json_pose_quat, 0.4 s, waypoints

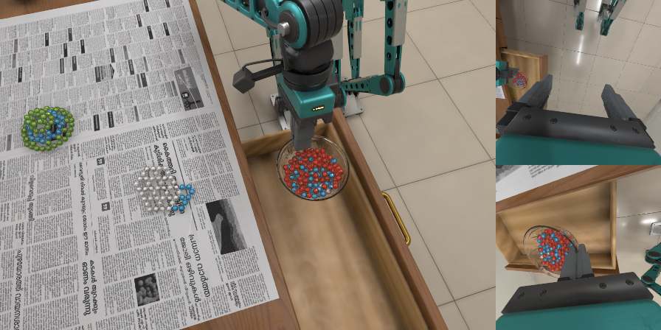R 526 -385 775, 28 -1 -96, -96 1 -28, 5. L 402 -80 1053, 0 0 -100, 0 100 0, 94. Camera 753 -544 1253, -40 11 -91, 28 96 0
{"right": {"position": [0.526, -0.385, 0.775], "rotation": [0.099, -0.696, 0.704, -0.101], "gripper": 0.005}, "left": {"position": [0.402, -0.080, 1.053], "rotation": [0.000, 0.000, -1.000, 0.000], "gripper": 0.094}}

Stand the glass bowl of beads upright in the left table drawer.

{"right": {"position": [0.526, -0.380, 0.728], "rotation": [0.100, -0.696, 0.704, -0.103], "gripper": 0.000}, "left": {"position": [0.402, -0.079, 1.053]}}
